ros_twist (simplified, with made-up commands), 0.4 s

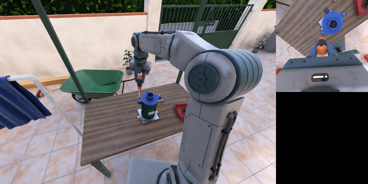R 501 208 395, 3 1 -100, -19 -98 -2, 31. Base. Head 7 42. Camera 7 160 751, 73 9 -67, 12 -99 0

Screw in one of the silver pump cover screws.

twist: {linear: {x: 0.000, y: 0.001, z: -0.036}, angular: {x: 0.00, y: 0.00, z: -0.31}}
gripper: {position: 0.000}
cmd_vel: {linear: {x: 0.000, y: 0.000}, angular: {z: 0.000}}
head: {pan: 0.00, tilt: 0.00}
